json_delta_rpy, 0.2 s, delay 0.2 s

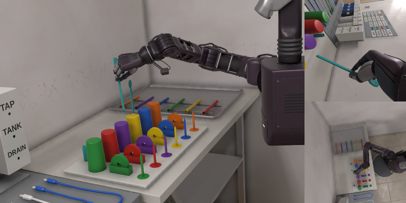R 586 -192 238, 63 -36 -69, 69 67 27, 0, tips 13 30 104, 14 45 106, 6 37 56, -8 35 49, -18 34 45. Base. Camera 245 1124 555, 17 -94 -29, -99 -15 -9

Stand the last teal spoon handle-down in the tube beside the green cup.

{"arm": {"position": {"x": 21.1, "y": 39.3, "z": -9.5}, "rotation": {"roll": -6.1, "pitch": -2.8, "yaw": 4.8}}}
